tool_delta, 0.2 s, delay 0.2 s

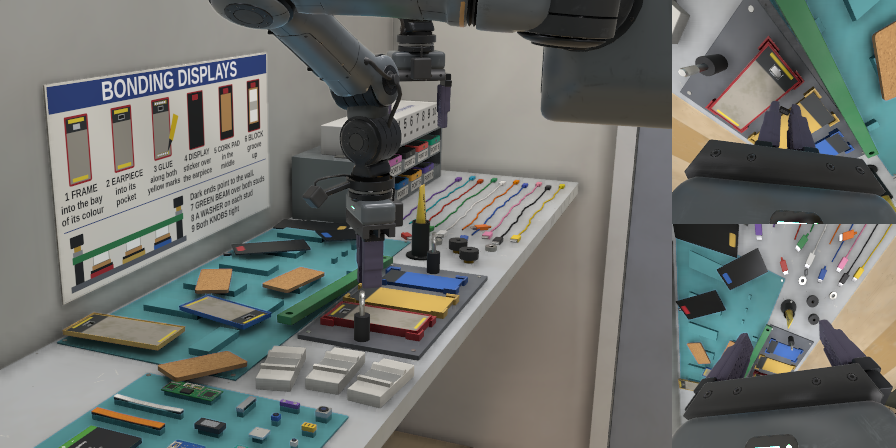R 140 240 1550, 0 100 0, 98 0 19, 94. L 50 422 1224, 0 100 0, -24 0 97, 15. Base. Camera 476, 0 27 96, 100 0 0

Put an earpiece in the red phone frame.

R500500501500500500500 L538481516500500538496 B500500500
